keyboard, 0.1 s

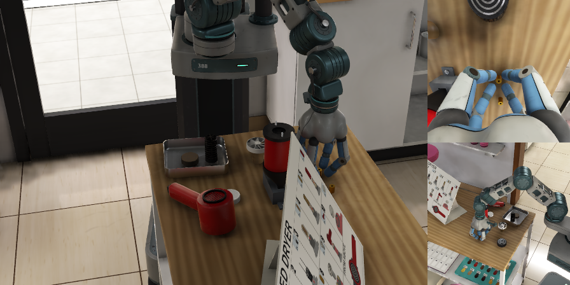R 222 878 1270, -1 100 0, 85 1 -52, 22, tips 0 -20 157, 22 0 157, 0 22 157, -22 0 157. Base. Camera 901, -1 53 84, 100 3 0

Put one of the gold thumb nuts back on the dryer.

> x8 thumb 0 2 0 index -2 0 0 middle 0 -1 0 ring 1 0 0
